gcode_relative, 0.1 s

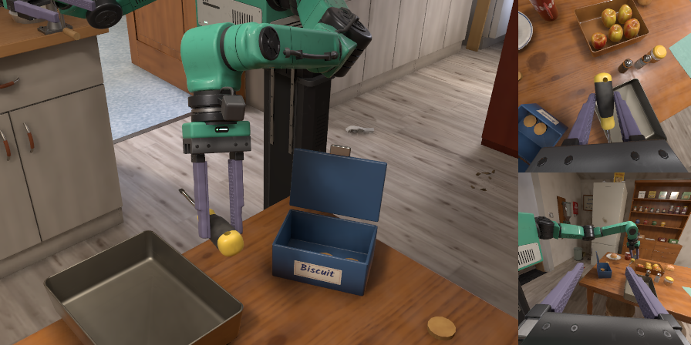R 481 -27 370, -30 95 -10, 95 30 0, 80. L 569 512 213, 29 37 -88, 93 -33 16, 33. Camera 933 982 663, -58 -63 -53, -74 68 0

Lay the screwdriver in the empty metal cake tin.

T1 G91 G1 X0.0 Y0.1 Z0.0
T2 G91 G1 X8.7 Y-12.6 Z-16.1 A-1.9 B-1.4 C3.5 S23.6
